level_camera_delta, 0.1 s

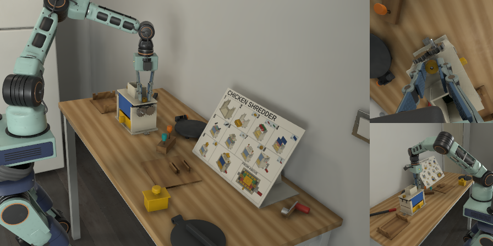R -130 654 1630, 0 100 0, -97 0 -26, 25. Base. Camera 827, 3 43 90, 100 -7 0

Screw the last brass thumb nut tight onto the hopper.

R500500500500505500475 B500500500
